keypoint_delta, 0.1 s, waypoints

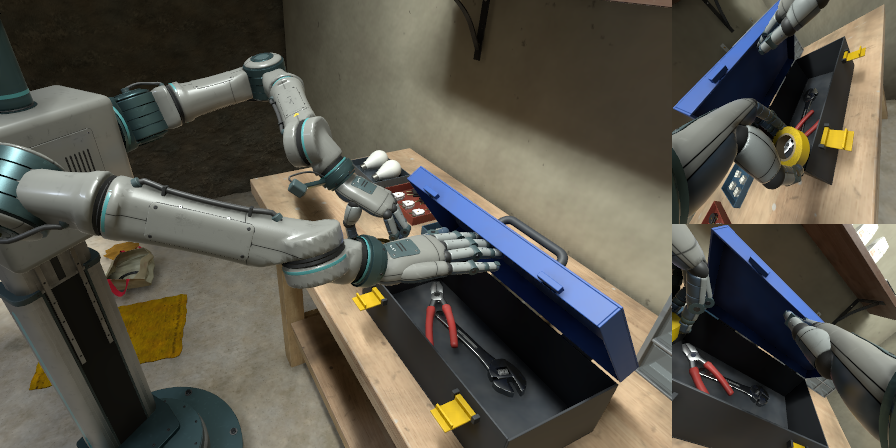R 142 420 472, 46 88 14, 83 -48 28, 26, tips 56 104 74, 27 140 92, 4 148 99, -17 141 92, -40 121 80. L 70 455 621, 14 99 -6, -92 15 35, 54, tips 15 -13 122, 21 -82 123, 4 -82 123, -13 -73 120, -28 -75 107. Camera 607, 0 55 84, 100 1 0

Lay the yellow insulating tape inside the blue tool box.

R500500500496503499503498502t500500500i500500500m500502497r500500500l500500500 L530503472518497490486499491t501484496i500514499m500507499r500501500l500499500
